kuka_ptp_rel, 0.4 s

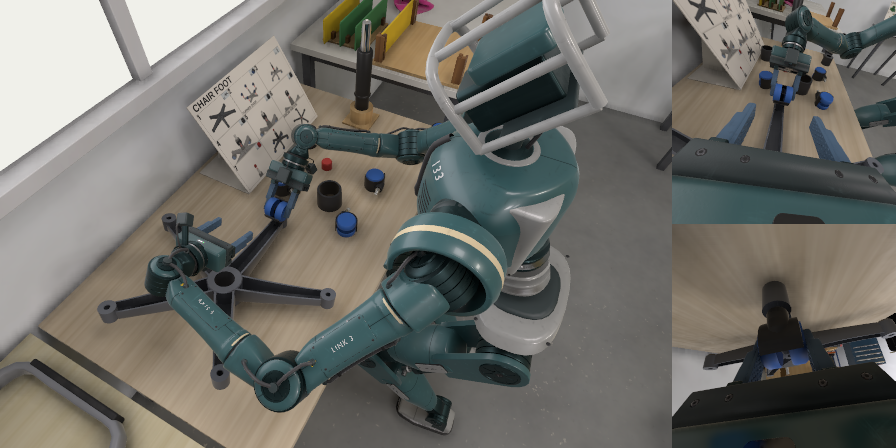R joints 40 11 -38 78 70 -76 -56, 512 35 83, 2 74 -68, -100 0 -2, 50. L joints 44 46 -35 77 -59 81 -77, 512 204 189, 1 -92 -40, -100 -1 -1, 76. Torso joints 231. Base. Camera 38 607 955, 28 -54 -79, -89 -46 0

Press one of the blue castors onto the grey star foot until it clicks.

R: PTP_REL {A1 1.47, A2 0.03, A3 -0.61, A4 1.79, A5 -1.05, A6 -1.93, A7 3.50}
R: GRIP(40.6)
L: PTP_REL {A1 -0.05, A2 0.11, A3 0.05, A4 0.26, A5 0.01, A6 -0.08, A7 0.11}
